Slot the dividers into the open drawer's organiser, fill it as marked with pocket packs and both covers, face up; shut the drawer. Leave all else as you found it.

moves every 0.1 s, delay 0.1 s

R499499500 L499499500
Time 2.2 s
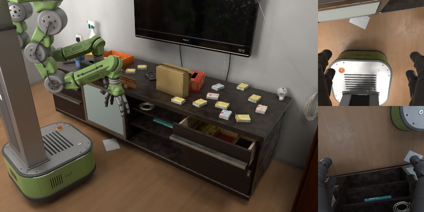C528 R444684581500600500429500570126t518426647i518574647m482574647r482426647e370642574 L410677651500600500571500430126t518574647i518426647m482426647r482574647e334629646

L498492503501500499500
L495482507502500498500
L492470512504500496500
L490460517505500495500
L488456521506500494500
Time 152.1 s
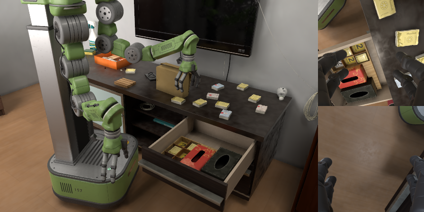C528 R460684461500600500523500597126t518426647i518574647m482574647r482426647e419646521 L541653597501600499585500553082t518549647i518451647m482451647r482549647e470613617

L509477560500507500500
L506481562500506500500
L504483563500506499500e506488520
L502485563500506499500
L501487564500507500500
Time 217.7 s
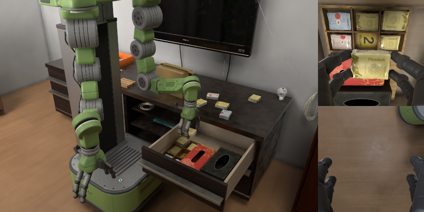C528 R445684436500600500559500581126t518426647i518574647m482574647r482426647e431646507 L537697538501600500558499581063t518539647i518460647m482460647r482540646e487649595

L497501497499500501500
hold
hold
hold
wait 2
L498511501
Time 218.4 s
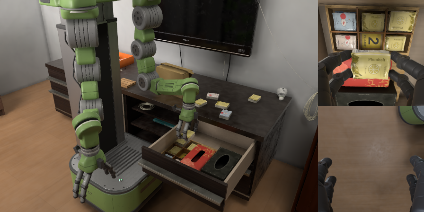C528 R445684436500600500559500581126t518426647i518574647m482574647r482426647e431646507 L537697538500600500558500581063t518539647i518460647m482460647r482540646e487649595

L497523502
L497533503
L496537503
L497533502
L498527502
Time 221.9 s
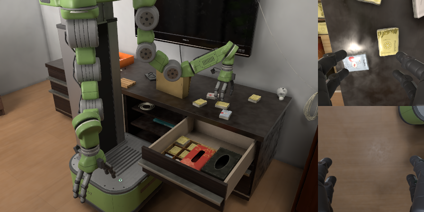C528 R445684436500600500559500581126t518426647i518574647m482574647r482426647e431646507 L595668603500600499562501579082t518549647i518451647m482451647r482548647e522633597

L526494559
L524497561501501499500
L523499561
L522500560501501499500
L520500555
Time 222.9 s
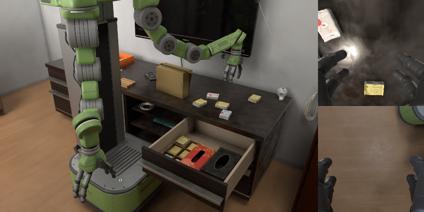C528 R445684436500600500559500581126t518426647i518574647m482574647r482426647e431646507 L614667650499600500563501577082t518549647i518451647m482451647r482548647e545618620

L500499500500501499500
hold
L499499499
B501500500
B508500500
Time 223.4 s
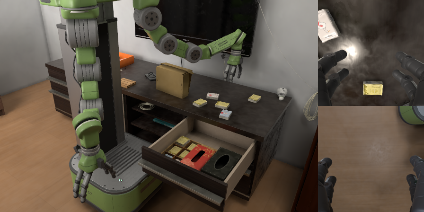C528 R446684436500600500559500581126t518426647i518574647m482574647r482426647e431646507 L615667650500600500564500577082t518549647i518451647m482451647r482548647e545618620

B521500500
B535500500
L502501498 B545499500
B551499500
B552500500
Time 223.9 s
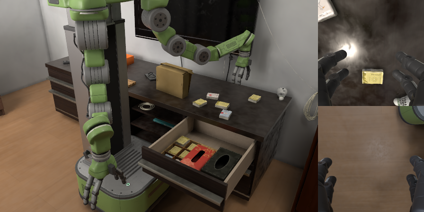C528 R461684425500600500559500581126t518426647i518574647m482574647r482426647e446647496 L630668639500600500564500577082t518549647i518451647m482451647r482548647e560618609

B548500500
B539500500
B527500500
B512500500
hold
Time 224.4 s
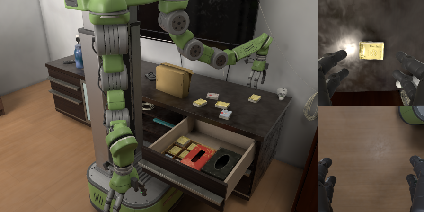C528 R476684414499600500559500581126t518426647i518574647m482574647r482426647e461646485 L645668628500600500564500577082t518549647i518451647m482451647r482548647e575618598

hold
hold
hold
hold
hold
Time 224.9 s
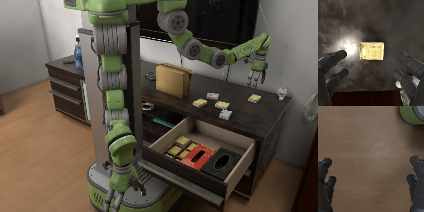C528 R475684414500600500559500581126t518426647i518574647m482574647r482426647e460647485 L644668628500600500564500577082t518549647i518451647m482451647r482548647e575618599

hold
L499506500
L500514500
L501517500
L500514500
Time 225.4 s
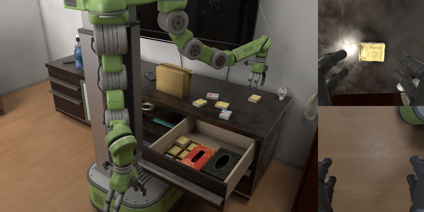C528 R475684414500600500559500581126t518426647i518574647m482574647r482426647e461646485 L645672629500600500564501577082t518549647i518451647m482451647r482548647e575619598

L499508500
hold
hold
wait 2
L501511499
L502522498
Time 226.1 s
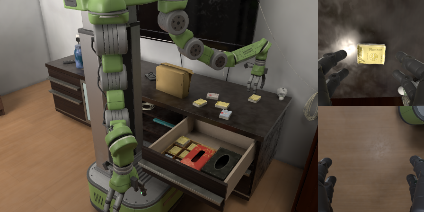C528 R475684414500600500559500581126t518426647i518574647m482574647r482426647e461646485 L645677628500600500564500577082t518549647i518451647m482451647r482548647e575620598

L501525498
L501522499
L500521499
L499517499
L498511500
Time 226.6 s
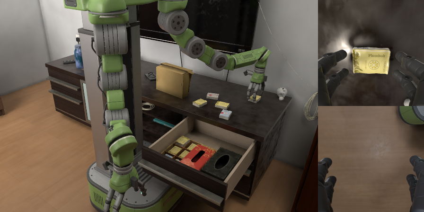C528 R475684414500600500559500581126t518426647i518574647m482574647r482426647e461646485 L646689628499600499564501577082t518549647i518451647m482451647r482548647e575621598

hold
hold
Lt500497500i500503500m500502500r500497500
Lt500491500i500508500m500508500r500492500
Lt500499500i500501500m500501500r500499500
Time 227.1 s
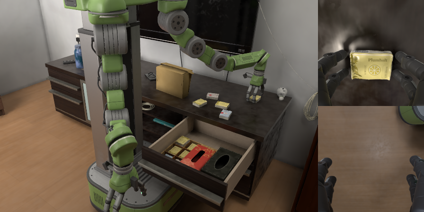C528 R475684414500600500559500581126t518426647i518574647m482574647r482426647e461646485 L646690628500600500564500577075t518545647i518454647m482454647r482546647e575622598

Lt500501500i500501500m500501500r500499500
Lt500499500i500502500m500502500r500498500
Lt500492500i500505500m500505500r500495500
Lt500496500i500505500
Lt500495500i500505500m500505500r500495500
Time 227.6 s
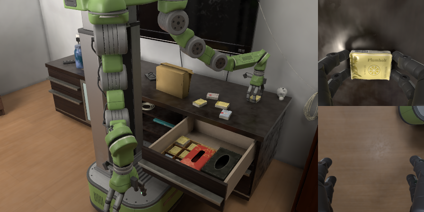C528 R475684414500600500559500581126t518426647i518574647m482574647r482426647e461646485 L646690628500600500564500577064t518540647i518459647m482459647r482540647e575622598

Li500505500m500505500r500496500
Lt500499500i500502500m500502500r500498500
Lt500499500i500502500m500502500r500498500
Lt500498500
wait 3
L498487495
L495476487
L489476471
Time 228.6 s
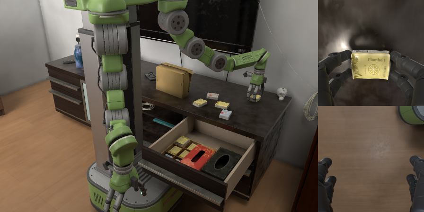C528 R475684414500600500559500581126t518426647i518574647m482574647r482426647e461646485 L644684624500600500564500577063t518539647i518460647m482460647r482540647e573623596

L482481456500499500500
L478488446
L477494440500499501500
L476499438500499501500
L476500438499499501500
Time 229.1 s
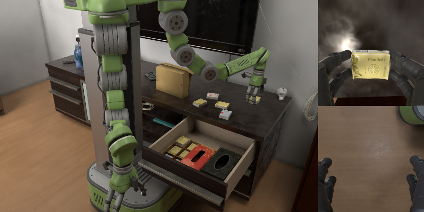C528 R475684414500600500559500581126t518426647i518574647m482574647r482426647e461646485 L632680594501600501562499578063t518539647i518460647m482460647r482540647e559634582

L475500438499498501500
L476499438
L476500438
L476500438499499500500
L476500438
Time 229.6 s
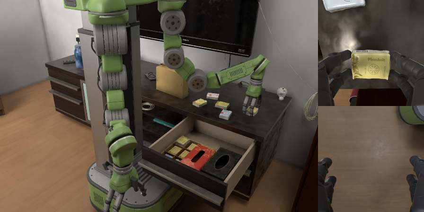C528 R475684414500600500559500581126t518426647i518574647m482574647r482426647e461646485 L621680564501600501561499580063t518539647i518460647m482460647r482540647e547640570

L476501439499499501500
L476505439499498501500
L477512442
L481523452
L486532465
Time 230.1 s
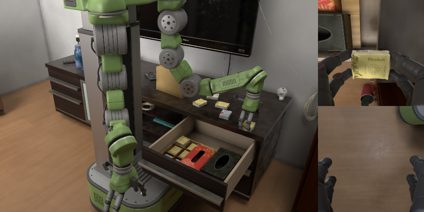C528 R475684414500600500559500581126t518426647i518574647m482574647r482426647e461646485 L609685534500600501559499581063t518539647i518460647m482460647r482540647e540643563

L492532480499499500500
L496526492
L499515498
hold
hold
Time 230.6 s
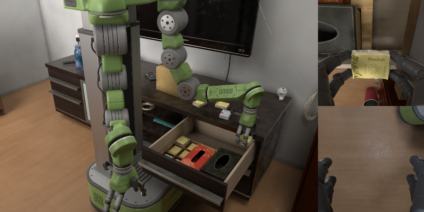C528 R475684414500600500559500581126t518426647i518574647m482574647r482426647e461646485 L606697528500600500558500581063t518539647i518460647m482460647r482540647e538646562

Lr500498500
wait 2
B497498500
B487492500
B475483500
B463475500
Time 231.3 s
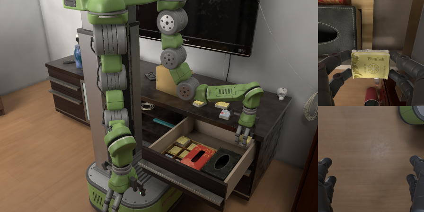C528 R472684414499600500559500581126t518426647i518574647m482574647r482426647e454646486 L603698528500600500558500581063t518539647i518460647m482460647r482540647e532646563

B456470500
B454469500
B457471500
L501501500 B464476500
B475483500
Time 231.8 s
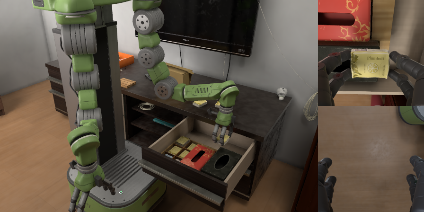C528 R443684415500600500559500581126t518426647i518574647m482574647r482426647e427647486 L574696529501600500558499581063t518539647i518460647m482460647r482540647e504646564

B488492500
B492500500
B483506500
B468511500
B456514500
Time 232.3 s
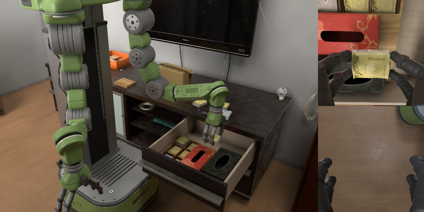C528 R436685419499600501558500581126t518426647i518574647m482574647r482426647e419646493 L567698533500600501558500581063t518539647i518460647m482460647r482540647e496646570

B449516500
B450515500
B458513500
B471509500
B487505500
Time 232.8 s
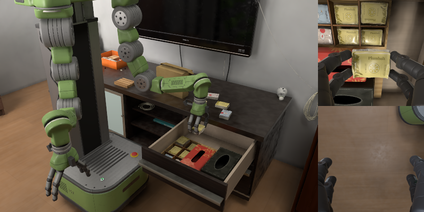C528 R419684441500600500559500581126t518426647i518574647m482574647r482426647e404647512 L550696555501600500558500581063t518539647i518460647m482460647r482540647e481646590

hold
hold
hold
hold
hold
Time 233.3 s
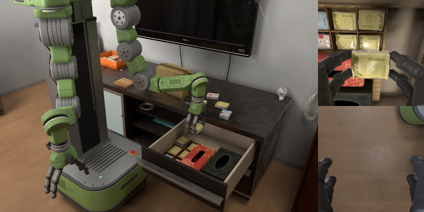C528 R419684441500600500559500581126t518426647i518574647m482574647r482426647e404646513 L550697555500600500558500581063t518539647i518460647m482460647r482540647e481646590

hold
hold
hold
hold
hold
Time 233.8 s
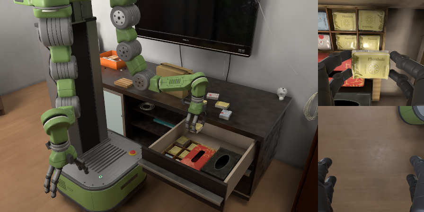C528 R418684442500600500559500581126t518426647i518574647m482574647r482426647e404646513 L549697556500600500558500581063t518539647i518460647m482460647r482540647e481646590

hold
L498511501
L497523502
L496533502
L496538502
L497534502
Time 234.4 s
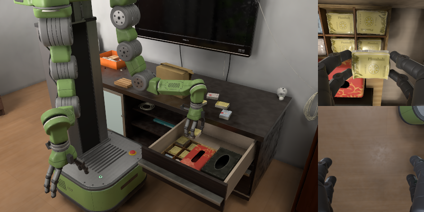C528 R418684442500600500559500581126t518426647i518574647m482574647r482426647e404646513 L548710556500600501558500581063t518539647i518460647m482460647r482540647e479647591

L498527501
L499521501
L499519501
L499517500
L499515500
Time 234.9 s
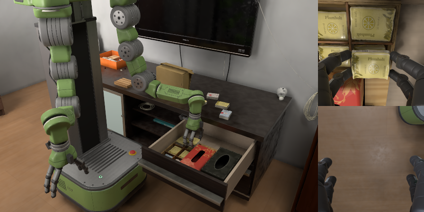C528 R418684442500600500559500581126t518426647i518574647m482574647r482426647e404646513 L547723557500600500558500581063t518539647i518460647m482460647r482540647e479648591

L499509500t500501500i500500499m500500499r500500499
Lt500505500i500497500m500497500r500504500
Lt500507500i500494500m500495500r500506500
Lm500495500r500505500
hold
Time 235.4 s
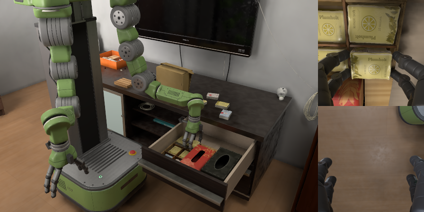C528 R418684442500600500559500581126t518426647i518574647m482574647r482426647e404646513 L547725557500600500558500581074t518545647i518455647m482455647r482545647e479648591

hold
hold
hold
L500486501t500501500i500499500m500499500r500501500
L500472501t500503500i500497500m500497500r500503500
L500458500
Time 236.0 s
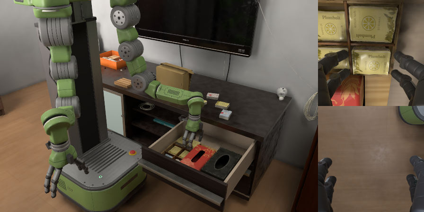C528 R418684442500600500559500581126t518426647i518574647m482574647r482426647e404646513 L547719557501600500558500581078t518547647i518453647m482453647r482547647e478648591

L500449500
L500441500
L500438501
L501437506
L502439513500501501500
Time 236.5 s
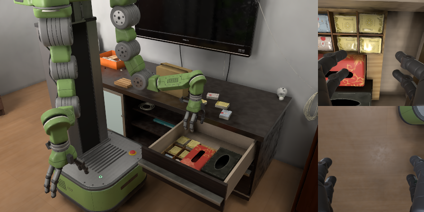C528 R418684442500600500559500581126t518426647i518574647m482574647r482426647e404646513 L548688558501600500558499581081t518549647i518452647m482451647r482548647e480645591

L506450528500504501500
L510462544500506501500
L512480556501507501500
L513495562501508501500
L513504563501508501500
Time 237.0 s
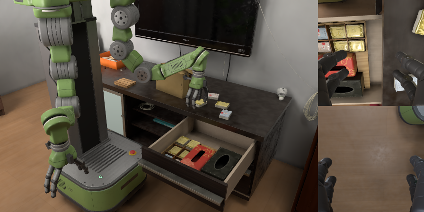C528 R418684442500600500559500581126t518426647i518574647m482574647r482426647e404646513 L553671581500600499567500574081t518549647i518452647m482451647r482548647e482637596

L512506562501508500500
L511506558501507500500
L510505551501506500500
L508504540501505500500
L505503529501504500500
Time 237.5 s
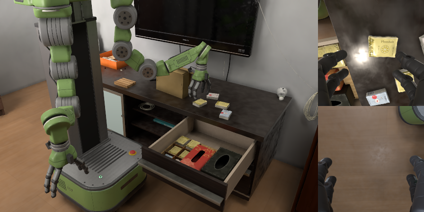C528 R418684442500600500559500581126t518426647i518574647m482574647r482426647e404646513 L559675611499600499576501565081t518549647i518452647m482451647r482549647e487636603

L503501515
Le494481500
hold
Le492480498
hold
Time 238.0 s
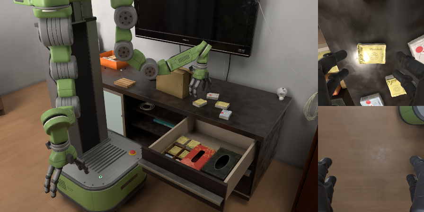C528 R418684442500600500559500581126t518426647i518574647m482574647r482426647e404646513 L560675613500600500576500564081t518549647i518452647m482451647r482549647e488636604

L499500501
L499502501
L501511500500498499500
L503521498500497499500
L502525499500497500500
L501523499
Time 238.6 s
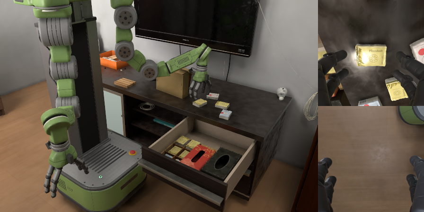C528 R418684442500600500559500581126t518426647i518574647m482574647r482426647e404646513 L561681613500600500575500567081t518549647i518452647m482451647r482549647e487639604

L500521500
L500518500
L499511501
hold
L500499500
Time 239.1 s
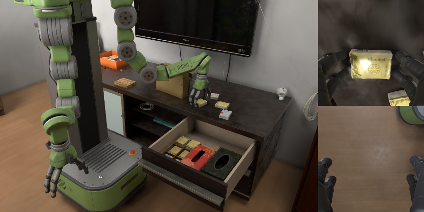C528 R418684442500600500559500581126t518426647i518574647m482574647r482426647e404646513 L561690613500600500574500567081t518549647i518452647m482451647r482549647e486642604

Lt500497500i500503500m500503500r500497500
Lt500491500i500508500m500509500r500492500
Lt500499500i500501500m500502500r500498500
Lt500500499i500501500m500501500r500499500
Lt500499500i500502500m500502500r500498500
Lt500497500i500505500m500505500r500495500
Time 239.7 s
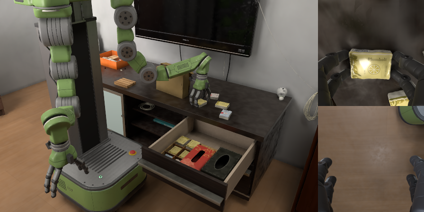C528 R418684442500600500559500581126t518426647i518574647m482574647r482426647e404646513 L561690613500600500574500567074t518545647i518455647m482455647r482544647e486642604

Lt500495500i500505500m500505500r500495500
Lt500495500i500505500m500505500r500495500
Lt500495500i500504500m500504500r500496500
Lt500499500i500502500m500502500r500498500
Lt500499500i500502500m500503500r500497500
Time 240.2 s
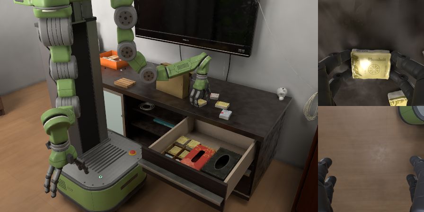C528 R418684442500600500559500581126t518426647i518574647m482574647r482426647e404646513 L561690613500600500574500567063t518540647i518461647m482461647r482539647e486642604

Li500503500
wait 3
L497489497
L494479491500499500500
L487477479500498500500
L480481466500497500500
L475488456500496500500
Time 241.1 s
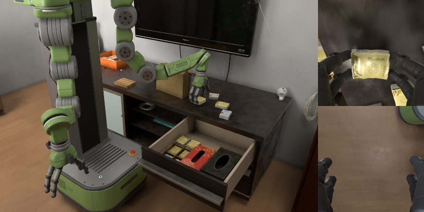C528 R418684442500600500559500581126t518426647i518574647m482574647r482426647e404646513 L557683606500600500572500569063t518540647i518461647m482461647r482539647e482641602

L472494450500496500500
L471500449499496501500
L470505449499495501500
L470510449499495501500
L472514450499496501500
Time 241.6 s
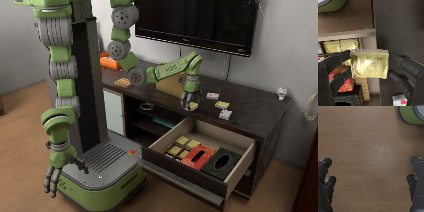C528 R418684442500600500559500581126t518426647i518574647m482574647r482426647e404646513 L542682579501600501566499575063t518540647i518461647m482461647r482539647e470644598

L472519451499496500500
L473521452499495500500
L476522457499496500500
L480521464499497501500
L484518473499497501500
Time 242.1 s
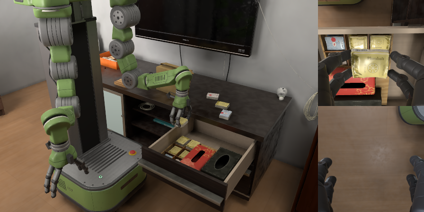C528 R418684442500600500559500581126t518426647i518574647m482574647r482426647e404646513 L527693553500600501560499580063t518540647i518461647m482461647r482539647e466648596

L489513481
L494506490498499500500
hold
L499500501
L500500501
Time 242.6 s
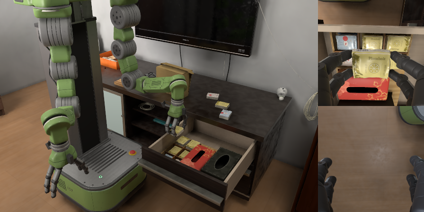C528 R418684442500600500559500581126t518426647i518574647m482574647r482426647e404646513 L524697548500600500558500581063t518540647i518461647m482461647r482539647e465648596

hold
L500500501
L499508501
L498519502
L497528503
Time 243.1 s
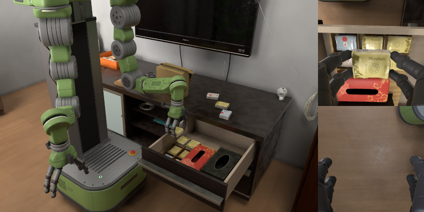C528 R418684442500600500559500581126t518426647i518574647m482574647r482426647e404646513 L523701548500600500559500581063t518540647i518461647m482461647r482539647e465649597

L496533503
L496530502
L498524502
L499519502
L499517501
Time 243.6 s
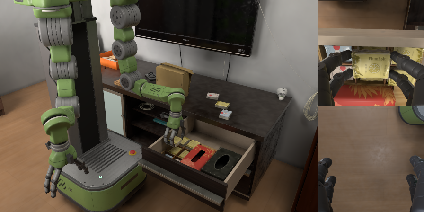C528 R418684442500600500559500581126t518426647i518574647m482574647r482426647e404646513 L522716549499600500559500581063t518540647i518461647m482461647r482539647e463650598

L499516500
L499515500
L500510501t500500499i500500499m500501500r500499500
Lt500503500i500497500m500497500r500503500
Lt500506500i500494500m500494500r500506500
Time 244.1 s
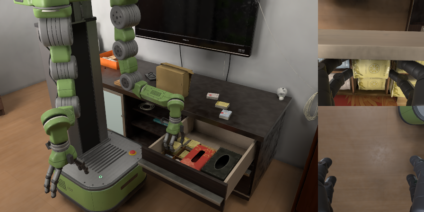C528 R418684442500600500559500581126t518426647i518574647m482574647r482426647e404646513 L522722549500600500559501581065t518541646i518460647m482460647r482540647e463650598

Li500494500m500494500r500506500
hold
hold
hold
hold
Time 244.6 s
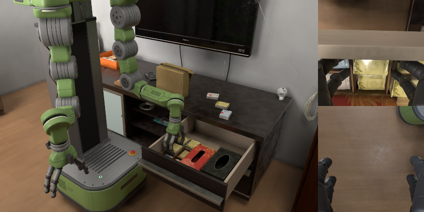C528 R418684442500600500559500581126t518426647i518574647m482574647r482426647e404646513 L522722549500600500559500581076t518545647i518454647m482454647r482546647e463650598

hold
L499486500t500504500i500497500m500497500r500503500
L499471500
L500456500
L501447502
L507443509501501500500
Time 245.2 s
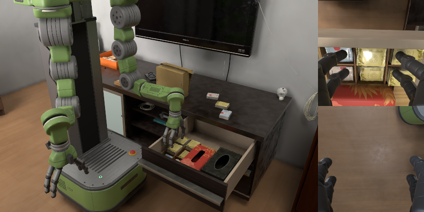C528 R418684442500600500559500581126t518426647i518574647m482574647r482426647e404646513 L522708549500600499559500581082t518549647i518451647m482452647r482548647e462649599

L514445519
L524456532500502501500
L532469543500503501500
L536477550501504500500
L538480552501504500500
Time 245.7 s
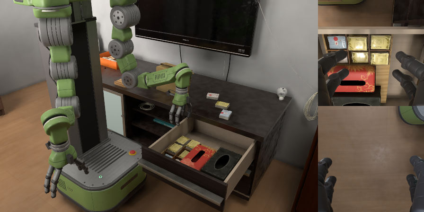C528 R418684442500600500559500581126t518426647i518574647m482574647r482426647e404646513 L536683567500600499562501578082t518549647i518451647m482452647r482548647e468645597

Re500501500 L540482552501504500500e524480501
Re500502500 L541483552501504499500e527479504
L540485551500503498500
L541486551500503498500
L542487552500503498500
